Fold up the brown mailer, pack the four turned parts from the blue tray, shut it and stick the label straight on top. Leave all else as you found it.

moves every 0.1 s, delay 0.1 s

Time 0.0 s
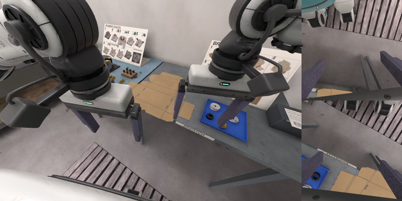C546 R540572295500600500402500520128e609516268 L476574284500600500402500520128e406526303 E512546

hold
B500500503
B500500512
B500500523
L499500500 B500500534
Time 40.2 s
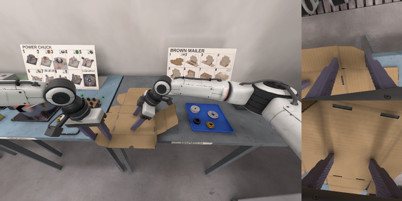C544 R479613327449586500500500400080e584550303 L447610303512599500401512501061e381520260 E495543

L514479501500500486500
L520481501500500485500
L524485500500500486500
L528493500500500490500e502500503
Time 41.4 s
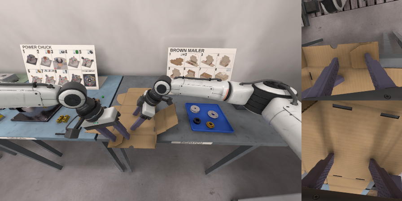C544 R479613327449586500500500400080e584550303 L469611303531595500405531501059e386523268 E495543

L494492501
L491485501
L490479501
L490474501500500500500
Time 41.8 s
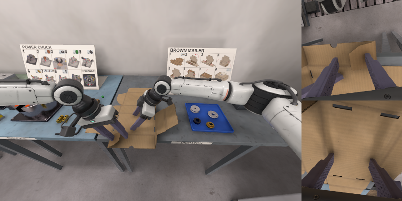C544 R479613327449586500500500400080e584550302 L466606302531595499405531501060e384520264 E495543

L490472504
L490479520500500502500
L489489537500500505500e514491514
L487499543500500506500e518494519
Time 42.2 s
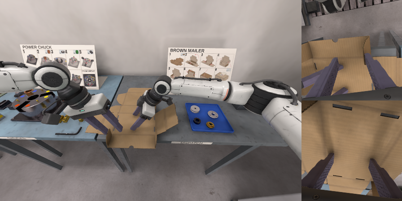C544 R479613327449586500500500400080e584550303 L462596308529596500404529501060e385517265 E495543

L484505542500500506500e517500519
L481510541500500505500e516504518
L480513541500500505500e516505517
L480515540501500506500
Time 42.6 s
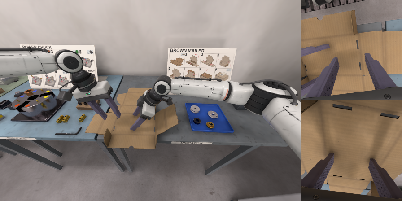C544 R479613327449586500500500400080e584550302 L454598327521598499402521501060e393518273 E495543

L481516539501500506500
L484521537501500506500
L488526533501500506500
L493526524501500506500
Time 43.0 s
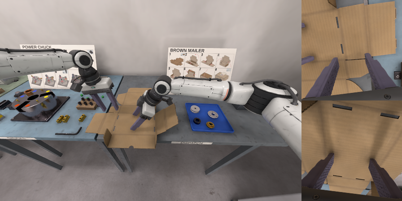C544 R479613327449586500500500400080e584550302 L448605341514599499401514501060e399522280 E495543

L497521516501499505500
L498512509501499503500
Le504497502
hold
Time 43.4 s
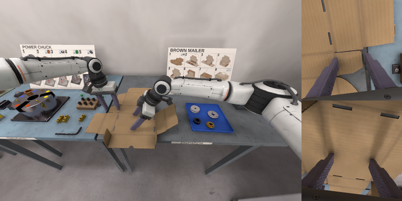C544 R479613327449586500500500400080e584550302 L446613349506600500400506501060e407527285 E495543

hold
L501505501
L502508501
L505506500
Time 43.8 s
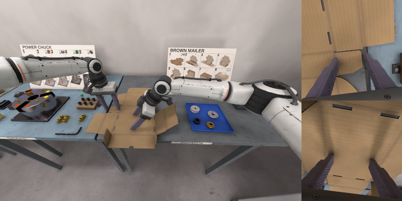C544 R479613327449586500500500400080e584550303 L446614349507600500400507501060e407527285 E495543

L507502500
L506500500
L502497501
L502493501500500498500
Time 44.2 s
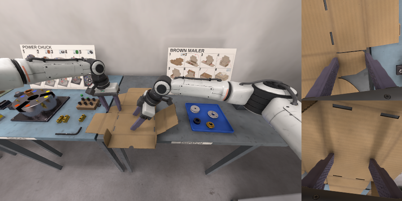C544 R479613327449586500500500400080e584550302 L448614349506600500400506501060e408527286 E495543

L503490501500500496500
L504487501500500493500
L506485501500501491500
L509481501499501488500
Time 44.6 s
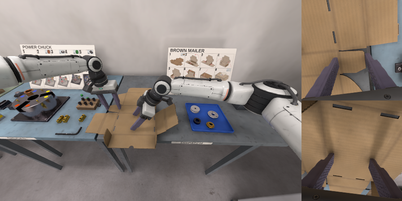C544 R479613327449586500500500400080e584550302 L448610349512599500401512501060e405526284 E495543

L513479501499500486500
L518481501500500486500
L524485501500500486500
L528494501500500490500e502503502
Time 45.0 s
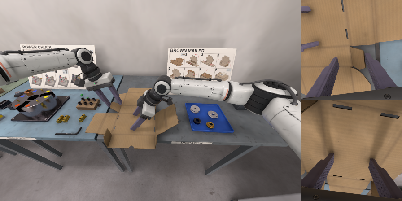C544 R479613327449586500500500400080e584550303 L453602349529596500404529501060e402527282 E495543

L530504500e509502506
L528515500500500500500e513503508
L522525500500500503500e515505509
L513528501500500504500e513506507
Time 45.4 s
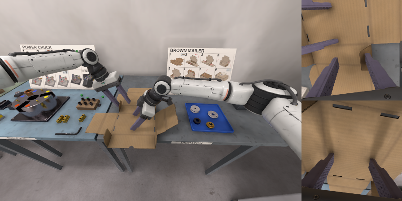C544 R479613327449586500500500400080e584550303 L467604348535594500406535501060e407529285 E495543

L505526501500500504500
L500517501
L498509501
L496501501
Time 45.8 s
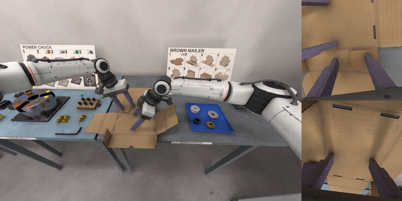C544 R479613327449586500500500400080e584550303 L470611349531595500405531502059e409530287 E495543

L494492501
L490485501
L490479501
L490474501
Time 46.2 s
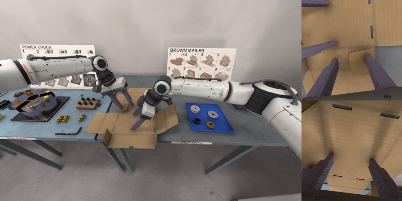C544 R479613327449586500500500400080e584550302 L467606348531595500405531501060e407528285 E495543

L489471500500502500500
L482478493501514502500e492488492
L474486485503526503500e488491491
L471493481504531504500e485495490
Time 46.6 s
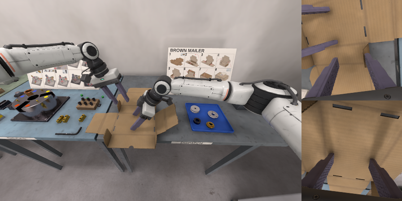C544 R479613327449586500500500400080e584550302 L460596346529596497406529516060e403523282 E495543

L469496481504532504540e484498489
L469500482504532504540e485498489
L468502483504532505540
L468503483504532505540
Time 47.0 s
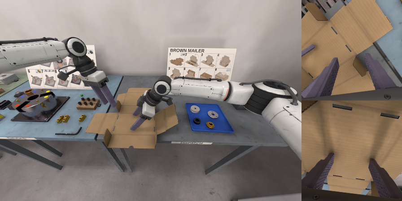C544 R479613327449586500500500400080e584550302 L446594337520598492423521561062e395522277 E495543

L469504483504532504540
L469506483503532504534
L470509485503531505500e485500485
L477518489504531505500e489501489
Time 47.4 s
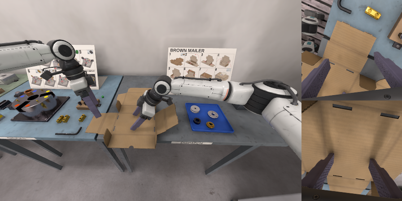C544 R479613327449586500500500400080e584550302 L433596329509599491461512591121e388523270 E495543

R500510500 L486526494504530504500
L493526498503522503500
L497520501501513502500
L500510502500506501500
